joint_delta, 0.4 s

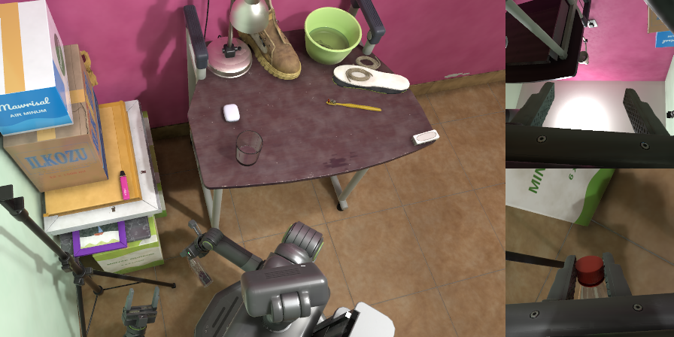R joints -5 -6 95 11 -65 9, 448 -158 181, 43 24 -87, -17 -92 -34, 29. L joints 17 0 36 135 -103 -165, 461 73 347, 20 -71 67, 69 59 42, 80. Torso joints 232. Camera 122 235 1980, 14 -43 -89, -86 -50 10

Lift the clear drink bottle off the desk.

R411489686639548319471
